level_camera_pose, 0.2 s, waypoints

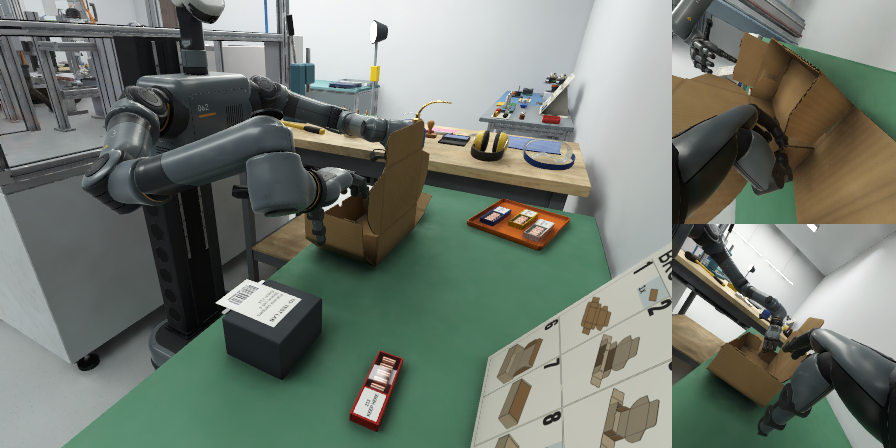R 8 286 623, 26 86 44, 42 -51 75, 96, tips 17 -12 122, 29 106 124, 6 106 125, -18 103 122. L 186 409 924, 39 89 -23, 49 1 87, 0, tips 17 -36 107, 24 -49 109, 6 -45 63, -14 -43 56. Base. Camera 1275, 1 44 90, 100 -3 0
R502572406526586544542449575096t500500500i500500500m500500500r500500500 L547602481539589477549501587000t500500500i500500500m500500500r500500500 B500500500

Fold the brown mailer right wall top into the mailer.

Ri500499500m500501500r499503499 L547603481539589478549500587000t505481492i499520480
